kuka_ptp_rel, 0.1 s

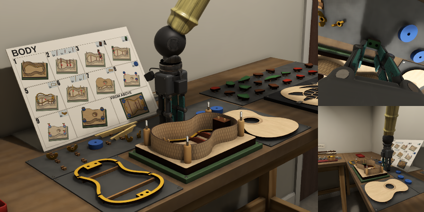R joints 128 17 20 110 -53 -33 61, 698 -173 920, 0 0 -100, -23 -97 0, 31. Torso joints 710. Base. Camera -67 938 1437, 56 -76 -33, -82 -58 -4

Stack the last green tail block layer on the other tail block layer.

PTP_REL {A1 0.20, A2 0.38, A3 0.32, A4 0.15, A5 -0.36, A6 -0.45, A7 0.26}
GRIP(0.5)
